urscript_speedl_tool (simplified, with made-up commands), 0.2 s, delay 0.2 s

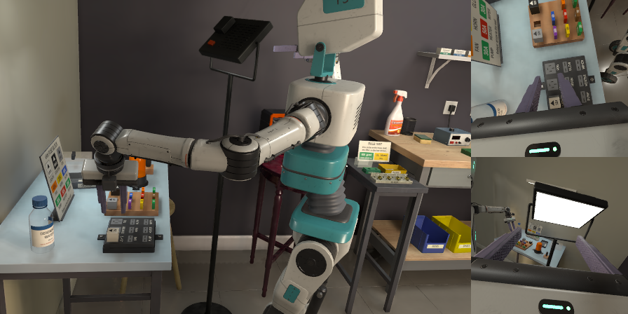R 222 93 1704, -85 7 -52, -52 -8 85, 128. L -282 507 975, -7 90 43, 98 0 18, 39. Base. Camera 597, 3 32 95, 99 -10 0

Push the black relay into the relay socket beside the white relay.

right: speedl(in_tool([0.000, 0.000, 0.000, 0.00, 0.00, 0.00]), a=5)
right: rq_move(0)
left: speedl(in_tool([0.212, -0.019, 0.105, 0.00, 0.03, -0.01]), a=5)
left: rq_move(177)
set_base([0.000, 0.000, 0.00])
